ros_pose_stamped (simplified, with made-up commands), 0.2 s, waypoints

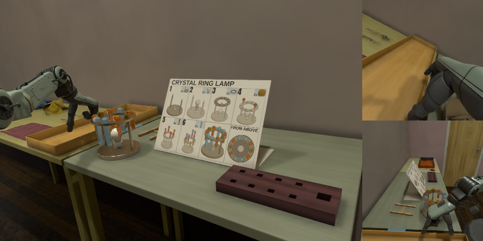R 594 598 88, -6 20 -98, 96 28 0, 81, tips 19 -13 147, 19 122 149, 7 53 90, -13 48 80. Base. Camera 285 -530 397, 56 77 -29, 79 -61 -9
pose: {position: {x: 0.5941, y: 0.5983, z: 0.0884}, orientation: {x: -0.597, y: -0.795, z: -0.064, w: 0.083}}
gripper: {position: 0.0814}
thumb: {thumb_x: 0.0191, thumb_y: -0.0131, thumb_z: 0.1470}
index: {index_x: 0.0192, index_y: 0.1222, index_z: 0.1493}
middle: {middle_x: 0.0074, middle_y: 0.0526, middle_z: 0.0898}
ring: {ring_x: -0.0134, ring_y: 0.0484, ring_z: 0.0797}
base: {forward: 0.0000, left: 0.0000, turn_left: 0.000}

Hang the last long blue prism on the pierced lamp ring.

pose: {position: {x: 0.5968, y: 0.5981, z: 0.0863}, orientation: {x: -0.597, y: -0.795, z: -0.062, w: 0.085}}
gripper: {position: 0.0813}
thumb: {thumb_x: 0.0191, thumb_y: -0.0132, thumb_z: 0.1469}
index: {index_x: 0.0192, index_y: 0.1252, index_z: 0.1481}
middle: {middle_x: 0.0074, middle_y: 0.0527, middle_z: 0.0898}
ring: {ring_x: -0.0134, ring_y: 0.0485, ring_z: 0.0790}
base: {forward: 0.0320, left: 0.0000, turn_left: 0.000}
